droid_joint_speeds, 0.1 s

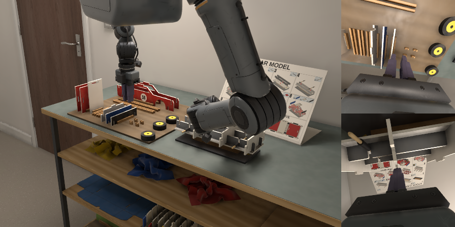R joints 18 24 -90 94 43 -31 31, 390 42 120, 77 41 -49, -47 88 0, 0. L joints 49 92 -111 117 -30 -23 -54, 167 461 113, 0 0 -100, 40 -92 0, 15. Torso joints 750. Base. Camera -360 -893 610, 44 82 -37, 88 -47 0

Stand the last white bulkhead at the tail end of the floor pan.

[0.00, 0.00, 0.00, 0.00, 0.00, 0.00, 0.00, 1.00, -0.20, 0.33, -0.08, -0.32, 0.36, 0.47, -0.49, 0.84, 0.000, 0.000, 0.000, 0.00]
